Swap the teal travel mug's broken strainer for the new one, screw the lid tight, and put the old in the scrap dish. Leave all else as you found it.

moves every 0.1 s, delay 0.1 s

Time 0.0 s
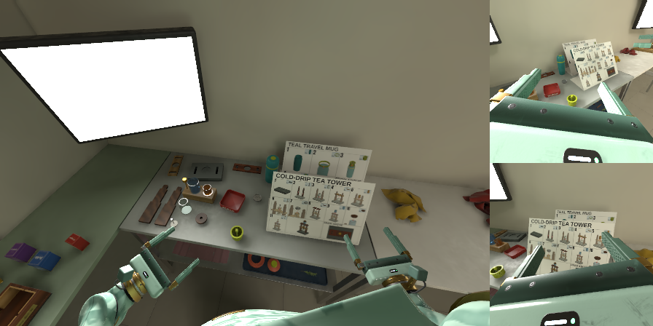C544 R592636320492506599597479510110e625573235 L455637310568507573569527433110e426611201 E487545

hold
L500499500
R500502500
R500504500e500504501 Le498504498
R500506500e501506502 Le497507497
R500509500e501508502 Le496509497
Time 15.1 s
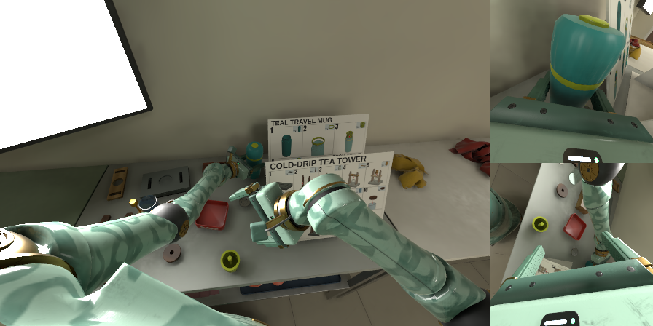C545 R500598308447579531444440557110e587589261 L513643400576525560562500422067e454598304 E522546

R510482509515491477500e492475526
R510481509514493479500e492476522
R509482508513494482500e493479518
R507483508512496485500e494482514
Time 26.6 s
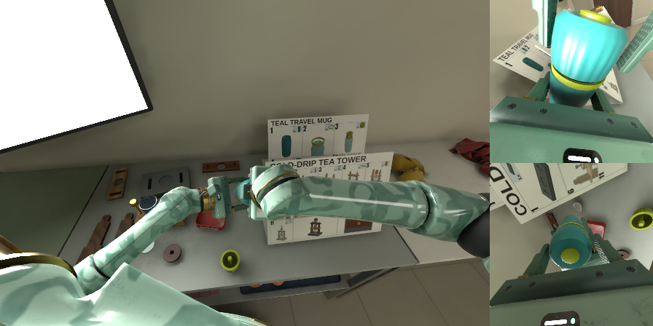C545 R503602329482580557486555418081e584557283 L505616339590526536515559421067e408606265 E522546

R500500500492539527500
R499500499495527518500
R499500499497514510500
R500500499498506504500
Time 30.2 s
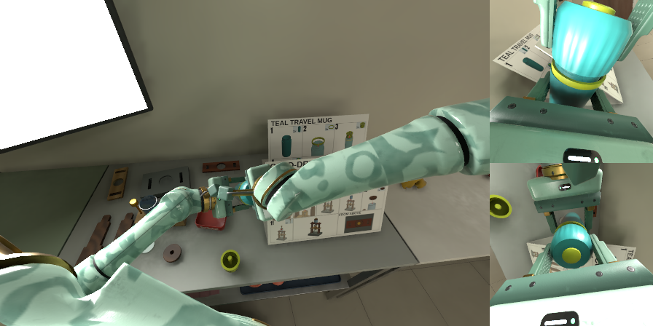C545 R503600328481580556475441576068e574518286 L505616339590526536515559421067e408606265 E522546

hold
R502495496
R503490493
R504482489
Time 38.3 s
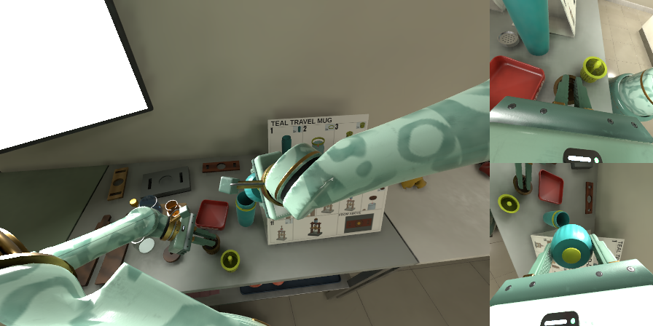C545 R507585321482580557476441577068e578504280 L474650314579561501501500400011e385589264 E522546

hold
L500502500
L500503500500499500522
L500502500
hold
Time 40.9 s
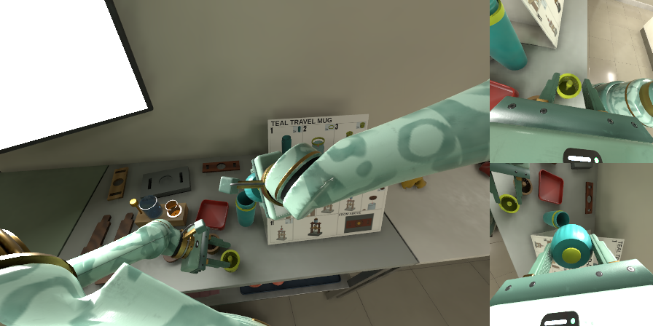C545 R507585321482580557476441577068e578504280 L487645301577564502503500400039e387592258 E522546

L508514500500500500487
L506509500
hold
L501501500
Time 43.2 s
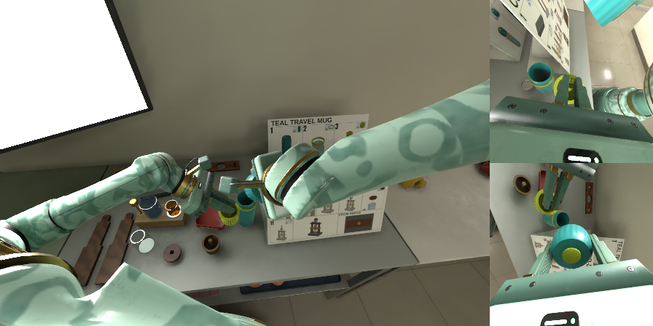C545 R507585321482580557476441577068e577504280 L490609323576564495494500400011e388583287 E522546

L488495540500504500500
L491499529501503500500
L494500518501502500500
L497500508
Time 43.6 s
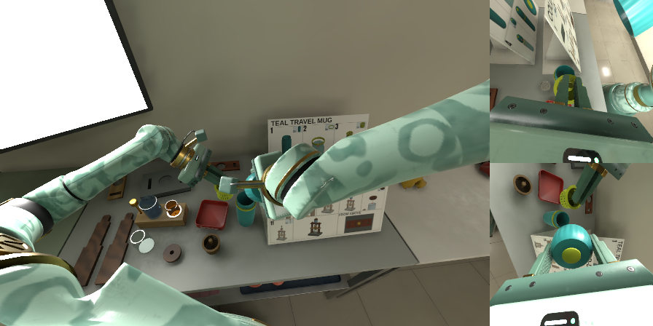C545 R507585321482580557476441577068e577504280 L486606340576564490487500401011e391581296 E522546

hold
hold
hold
L506501498
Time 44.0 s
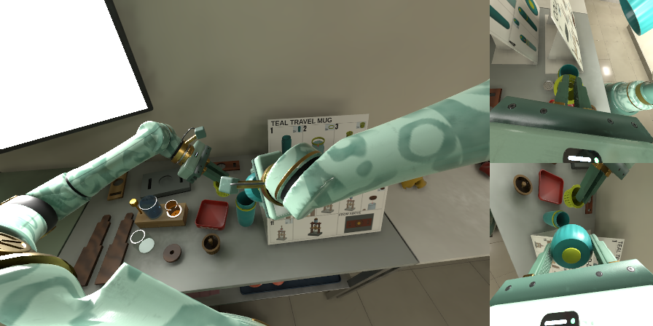C545 R507585321482580557476441577068e577504280 L485606342576564489486500401011e392581297 E522546

L514502497
L525503496
L533505495e524516508
L533507495
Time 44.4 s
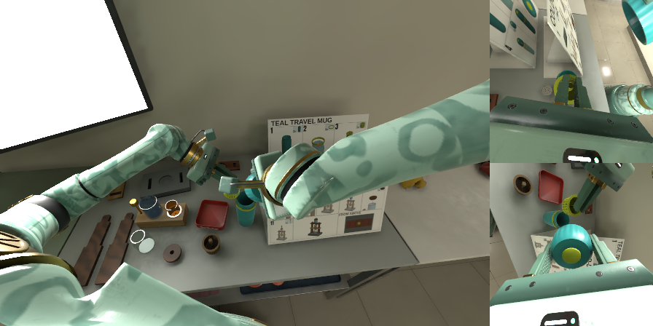C545 R507585321483580557476441577068e578504280 L493607341576564489486500401011e396583299 E522546

L526508495
L515510497
L505514499
L501516499
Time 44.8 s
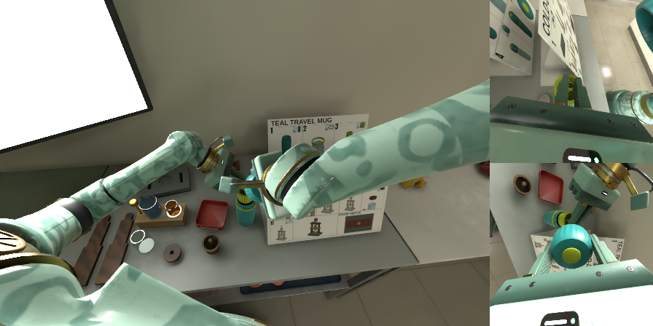C545 R507585321482580557476441577068e577504280 L502612340576564489486500401011e404589301 E522546

L500517499
L500517500
L500518500
L499515499
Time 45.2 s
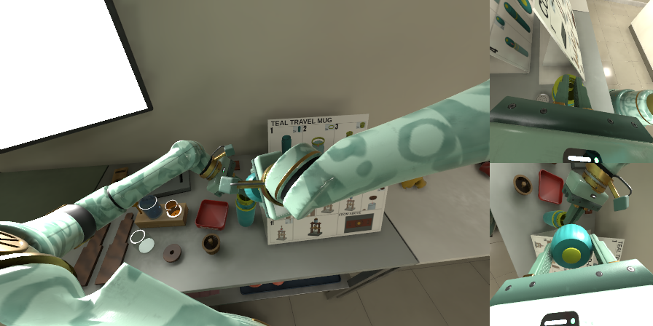C545 R507585321482580557476441577068e577504280 L502619339576564489486500401011e406592299 E522546

L500509499
L500504500
hold
hold
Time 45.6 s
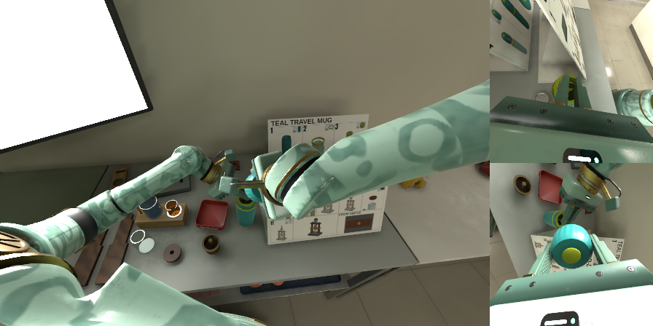C545 R507585321482580557476441577068e577504280 L502623339576564489486500401011e406593297 E522546

L500501500500500500540
L500501500500500500540
L500500500500500500540
L500499500500500500540e502502499
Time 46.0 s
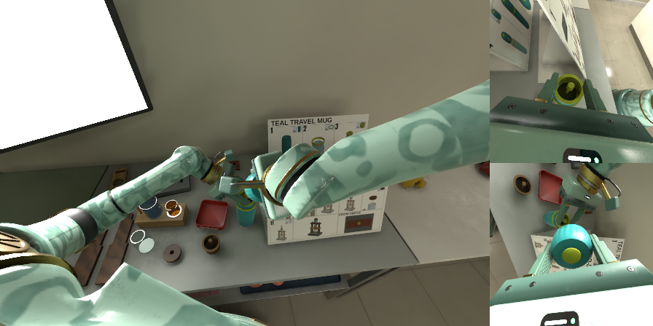C545 R507585321482580557476441577068e577504280 L502623339577563489486500401051e406593297 E522546

L500499499500500500540e502502498
L500500499500500501540e501501499
L500500500500500501540
L500500500500500500511
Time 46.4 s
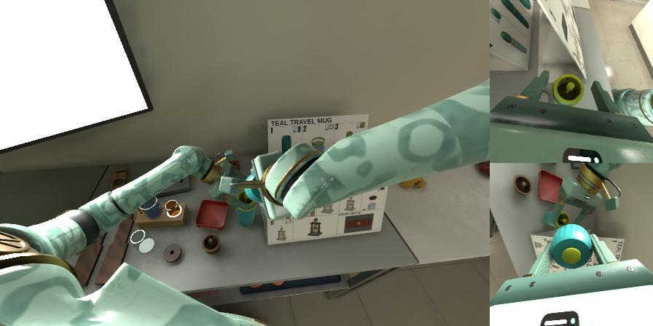C545 R507585321482580557476441577068e577504280 L502623339576564489486500401091e407594297 E522546

hold
L500504500501496498500
L501509501502493495500
L503513501502490493500
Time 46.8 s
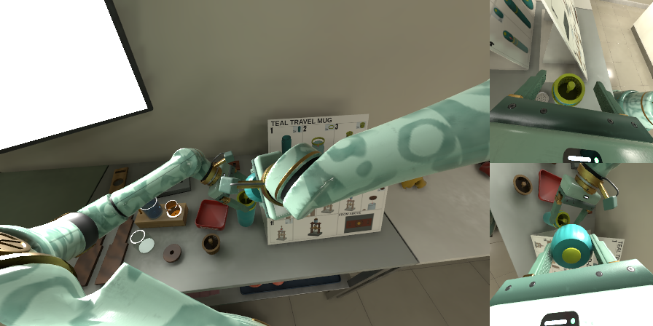C545 R507585321482580557476441577068e577504280 L502625340578562492490501401092e407595295 E522546

L504516501502488492500
L503517502502487490500
L502518502502486489500
L502518502502487488500
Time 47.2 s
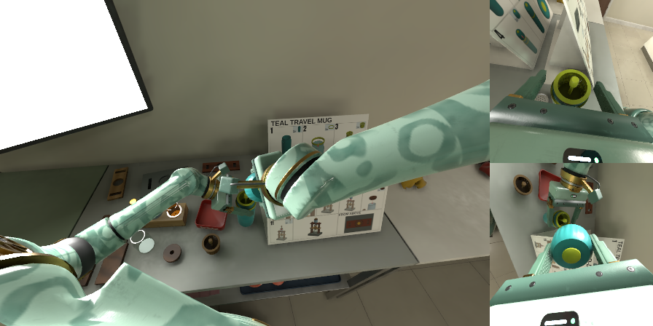C545 R507585321482580557476441577068e577504280 L504632341585551508507504400092e407601284 E522546

L503518502502488488500
L502517502501488488500
L502516501501489487500
L501514500501491489500
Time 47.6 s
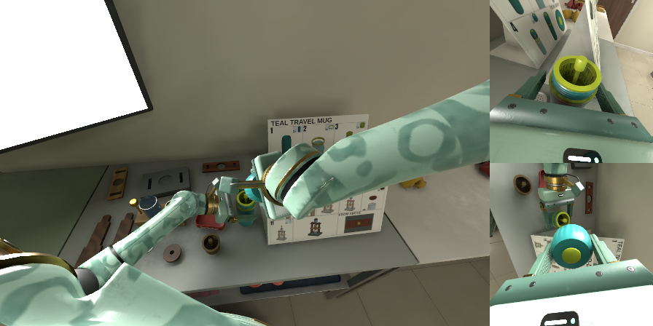C545 R507585321482580557476441577068e577504280 L505639341590535525526502403092e413608271 E522546

L501511500500493492500
L501506500500496495500
hold
hold
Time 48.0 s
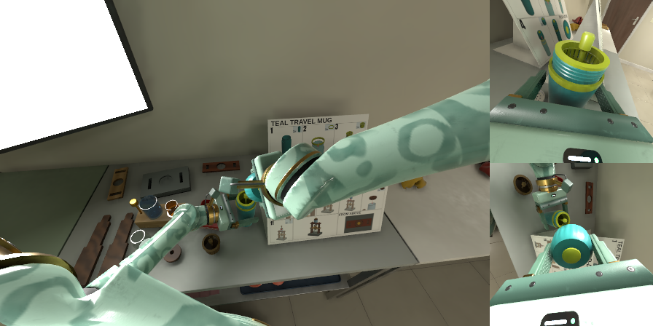C545 R507585321482580557476441577068e577504280 L505643341591525533534500406092e420611263 E522546

L500500500500500500464
hold
L500499500
hold
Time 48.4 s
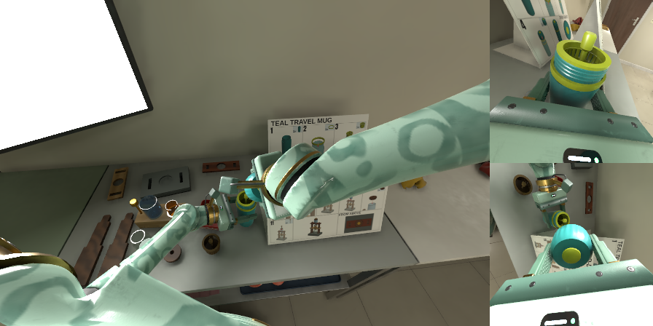C545 R507585321482580557476441577068e577504280 L505643341591525533534500406066e420611263 E522546

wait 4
L500498500
hold
hold
L500499499
hold
L500498499
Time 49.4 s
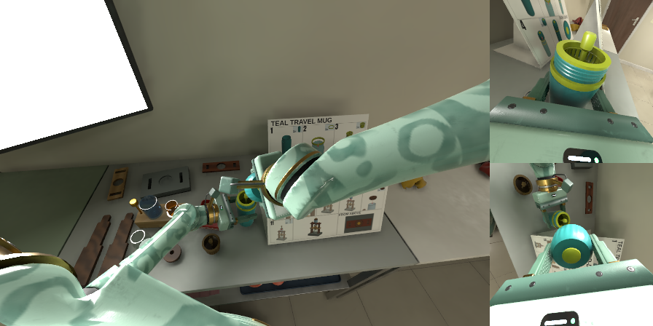C545 R507585321482580557476441577068e577504280 L505643341591525533534500406067e420611263 E522546

R499501498500500501500 L500493500
R499504496500499502500 L500486500
R499506494499498504500 L500474499503501501500
R499507492498498506500 L500465498506502502500e485495502
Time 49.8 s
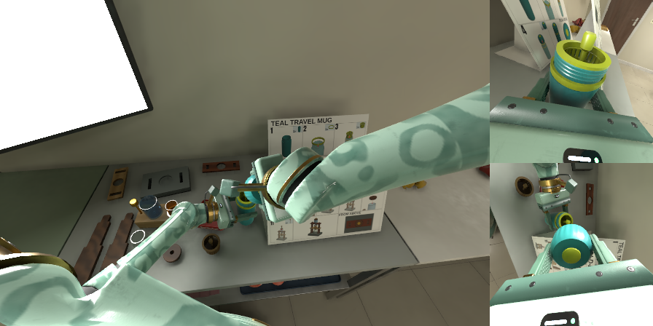C545 R506586320480580556476440577068e578505280 L505639342591525533534500406067e418611263 E522546

R500505494498498506500 L500465497510503504500e488496501
R501502497499498505500 L500469497514503505500e490496501
R502499500499499504500 L501472497516503505500e492496501
R502498501499499504500 L501474497516503506500e494497501
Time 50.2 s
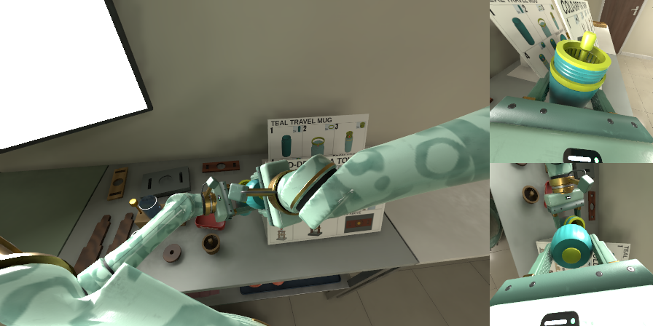C545 R507588318472580554479440577068e584509280 L505625341591525533529519406067e412609264 E522546

R501500502 L500481497516504506500
R500503504500499502500 L500487497517504506500
R499505506 L500491497516503506500
R498506506500500501500 L500492497515503505500
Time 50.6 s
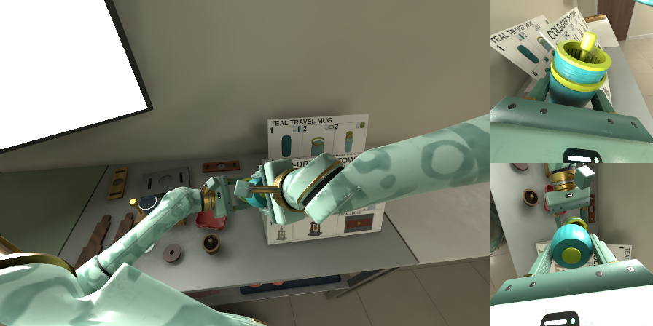C545 R507589320468579553480440578068e587512280 L505617339590526535521544413067e410607264 E522546

R496509506500500501500 L500494497512503504500
R495511508500500501500 L500496498508502503500
R495512508 L500498499505501502500
R496511507
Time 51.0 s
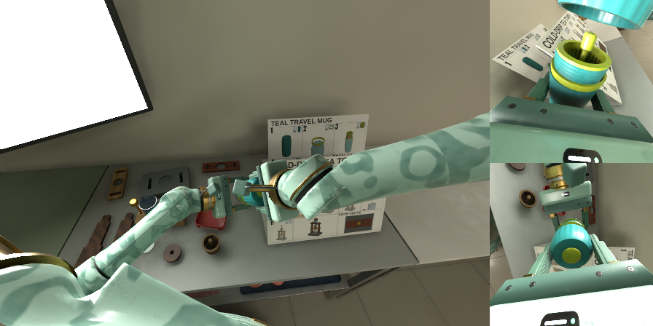C545 R505593323467579553481440578068e586516282 L505615339590525536516558420067e409607264 E522546

R497508505
R498504503
R499502501
hold
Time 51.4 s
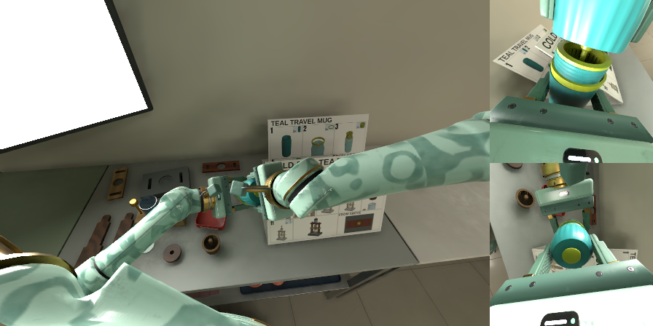C545 R504596325467579553481440578068e584519283 L505615339590525536515559421067e409607264 E522546

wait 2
R499500500
R499502502
R499503503500500499500
R499504503
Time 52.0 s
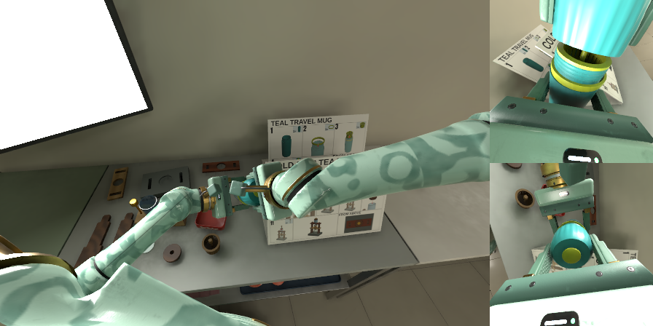C545 R504597326467579553481440578068e584520284 L505615339590525536515559421067e409607264 E522546

R498503502
R497502501
R496502500501500499500
R497502501501501497500
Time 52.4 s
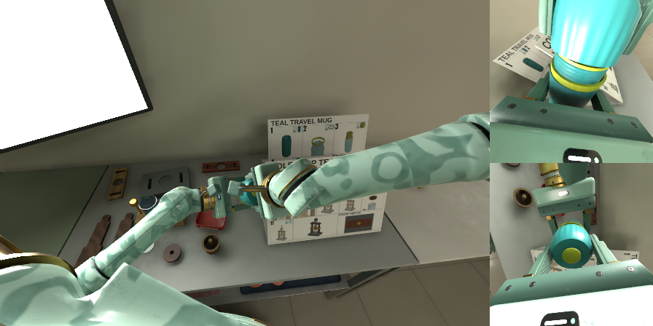C545 R503599327468579553480440578068e582521284 L505615339590525536515559421067e409607264 E522546

R498502502502502495500
R498502502502503491500
R499502502502503490500
R499503502502502493500
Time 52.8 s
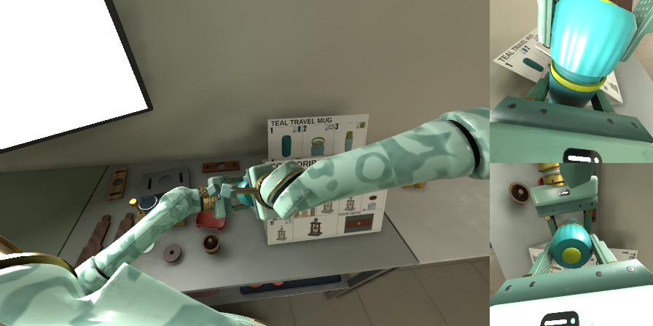C545 R502600328476580555478440577068e576519286 L505615339590525536515559421067e409607264 E522546

R500503502501501497500
hold
hold
hold
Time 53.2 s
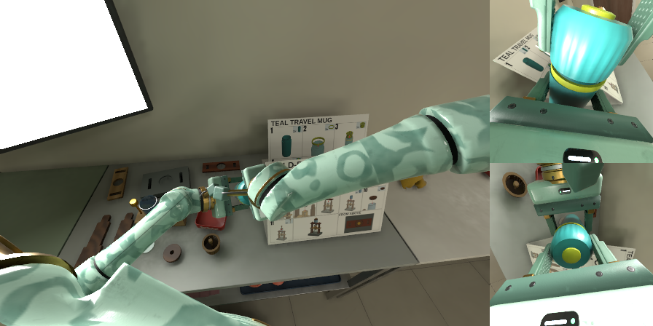C545 R502601328482581557475441577068e571518287 L505615339590525536515559420067e409607264 E522546

R500500500499509506500
R500501500496520513500
R500501500494532521500
R500501501492540528500
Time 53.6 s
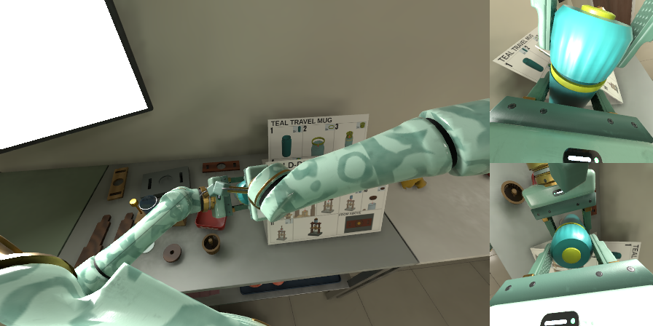C545 R502601328483580557492441580068e572520287 L505615339590525536515559421067e409607264 E522546

R499501500491544531500
R500501500490545532500
R500501500491545532500e509526500
R499501500491545532500
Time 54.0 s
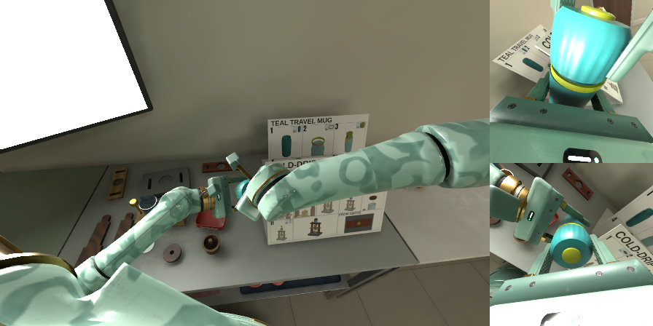C545 R502601329483580557563464569068e576528288 L505616339590525536515559421067e409607264 E522546

R499501500490545532500
R499501500490545532500
R499501499491545532500
R499501499491545532500
